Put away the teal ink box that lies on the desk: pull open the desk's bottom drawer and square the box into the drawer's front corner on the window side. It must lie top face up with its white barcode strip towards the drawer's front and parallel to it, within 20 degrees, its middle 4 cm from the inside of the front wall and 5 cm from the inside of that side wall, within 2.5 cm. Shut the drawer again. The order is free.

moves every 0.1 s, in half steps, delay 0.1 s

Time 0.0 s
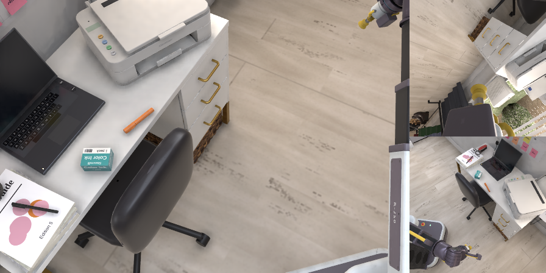C560 R593708450460590518413470460040e611675419

hold
R492510504506500495500
R482526509515500489500
R466548518526500479500
R454566524536498472500
R441582530543494466500
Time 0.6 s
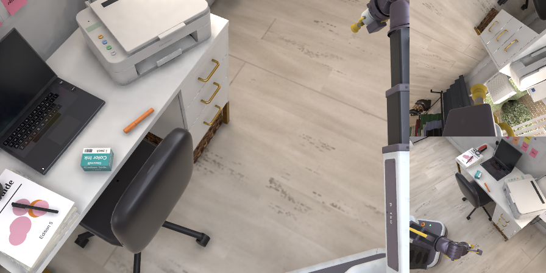C560 R589715453470591529411484457040e605679416

R433596534547492467500
R429604536545488470500
R430606535541482472500
R430606535534478475500
R431608533529476479500
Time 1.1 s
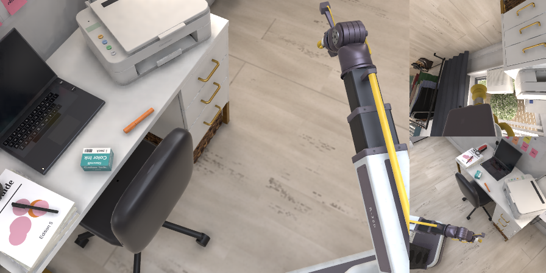C560 R572740461487579560418525449040e583705409

R432610531522474481500
R434612530517472482500
R435610531511470483500
R435610531507470483500
R435610531507470483500
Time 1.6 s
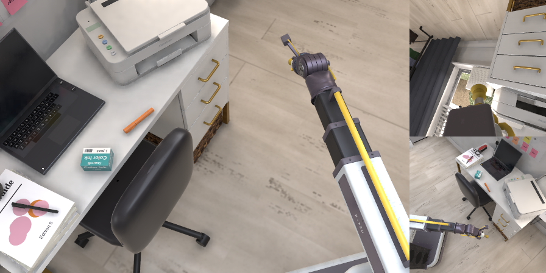C560 R553771470483571569440548436040e567738413

R432610529507468486500
R435610528508468488500
R435610528507466490500
R435612528507464493500
R438610528505464496500
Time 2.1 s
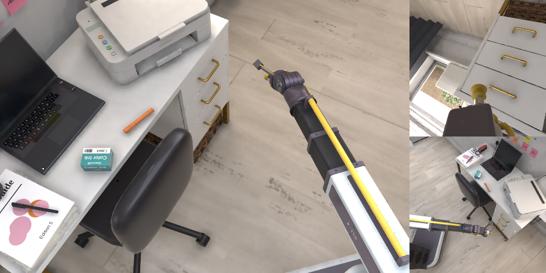C560 R537797477472569567463557427040e558758419

R438612528502460501500
R438612528497456505500
R443606526495454511500
R451592522494454513500
R464568517494460513500
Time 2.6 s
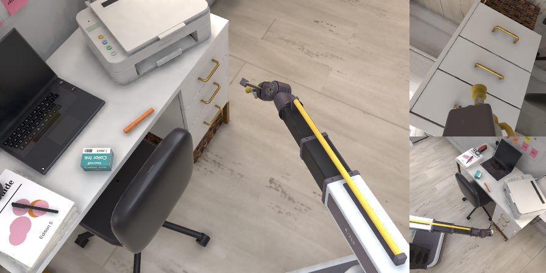C560 R522825483447567552490556418040e554784433

R476548510494470513500
R487528505496482509500
R494512501
R498502499500498500500
hold
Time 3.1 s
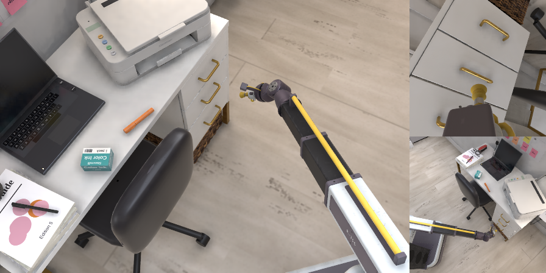C560 R517834485434564539501553415040e555795444

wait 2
R500510500e500510500
R500526500e501526503
R500544500e501544503
R500554500e501554503
R500558500e501558503
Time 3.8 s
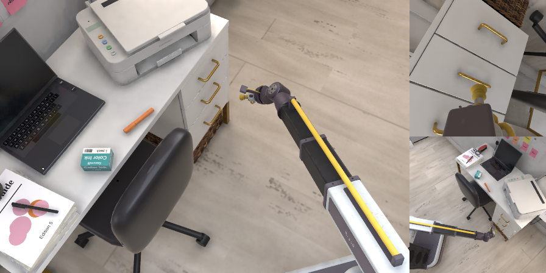C560 R517839485434564539501553415040e555800444

R500556500e501556503
R500550500e502550501
R500540500e502542501
R500526500e500528500
R500512500e502512501
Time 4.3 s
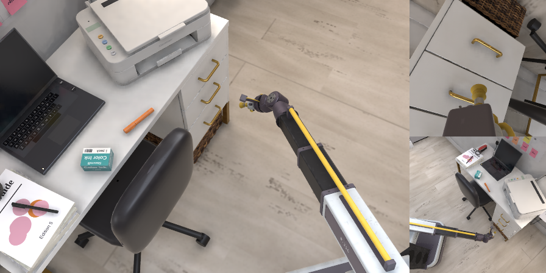C560 R517854485434564539501553415040e555815444

hold
hold
hold
hold
R482512505500502514460
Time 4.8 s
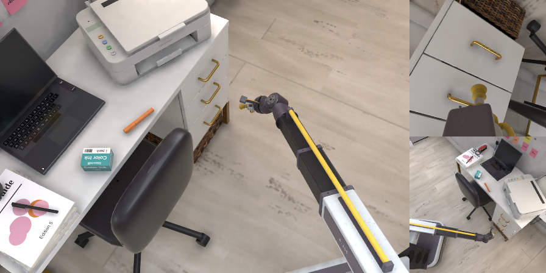C560 R517854485434564539501553415040e555815444

R462524510501504530500
R444538515505508542500
R435540516505510549500
R430546517504510554500
R429546519505510557500
